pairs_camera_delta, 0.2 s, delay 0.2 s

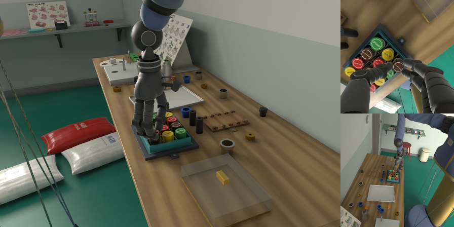R -45 44 781, 4 89 45, -46 42 -78, 25, tips 0 -24 177, 15 23 178, -15 23 178. Camera 460, -4 -89 -45

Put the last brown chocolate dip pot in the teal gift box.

position x=+1 y=+9 z=+6 rotation rx=+0.0 ry=-0.1 rz=+0.0 grip=-15 thumb thumb_x=+0 thumb_y=+4 thumb_z=-1 index index_x=+0 index_y=-3 index_z=-1 middle middle_x=+0 middle_y=-3 middle_z=-1
